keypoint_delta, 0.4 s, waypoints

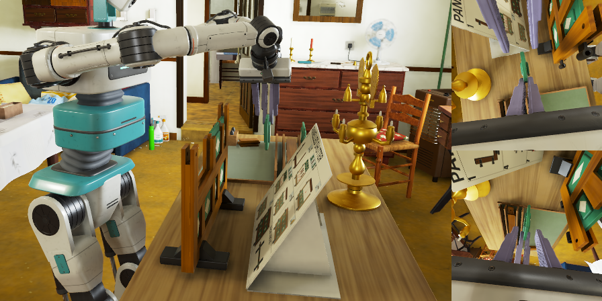R 121 273 1308, 11 84 53, -99 4 14, 38. L 134 320 1383, -1 93 -36, -99 4 14, 7. Base. Camera 546, 1 29 96, 100 -3 0

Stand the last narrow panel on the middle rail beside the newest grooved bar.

R507552529500501500500501500 L500500500507500499494500501 B500500500
